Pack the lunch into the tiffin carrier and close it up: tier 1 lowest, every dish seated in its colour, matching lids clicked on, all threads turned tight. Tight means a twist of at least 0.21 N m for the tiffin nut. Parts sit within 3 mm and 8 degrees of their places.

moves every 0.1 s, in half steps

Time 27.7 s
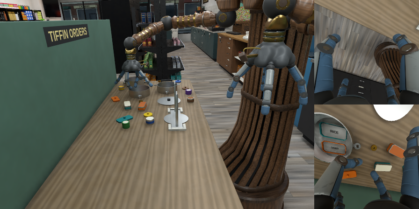C522 R452606595498600491455491411043t500469679i643500660m500531679r357500660e516509681 L586565416500600500408500540196t500610679i610500679m500390679r390500679e686523405

R502498369502510499500e450510398
R501498370503508501500e452508390
R503502371504508500500e458512384
R503498371502508499500e463510381
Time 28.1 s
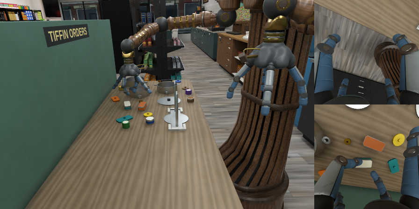C522 R452606565499600494448494415043t500469679i643500660m500531679r357500660e505511657 L587565416500600500408500540196t500610679i610500679m500390679r390500679e686523406

R503496371502508499500e471506377
R503502371502510499500e477512369
R502498369502510499500e486510364
R502498372503508501500e495512360
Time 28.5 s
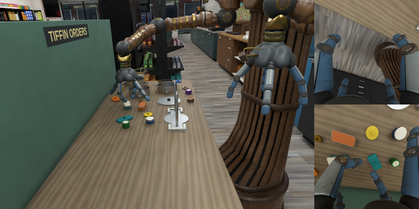C522 R453606536501600496442497418043t500469679i643500660m500531679r357500660e500512629 L586565416500600500408500540196t500610679i610500679m500390679r390500679e686523405

R503500374503508501500e506514363
R502498381500508500500e513512364
R502498394500508500500e521514375
R501498418501506502500e525510394
